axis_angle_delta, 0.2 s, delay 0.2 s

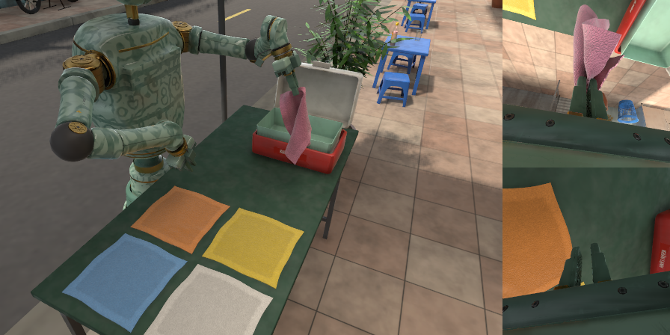R 311 -114 148, 0 48 -88, 0 88 48, 15. L 592 136 392, 45 0 -90, 0 100 -1, 3. Base. Camera 912 -913 854, -34 74 -59, 90 43 2

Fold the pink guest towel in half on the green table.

right position: 0.0 0.0 0.0
left position: -0.1 -0.5 -0.5; rotation: 0.48 0.08 -0.87 4.6; gripper: 0.3
base: 0.0 0.0 0.0
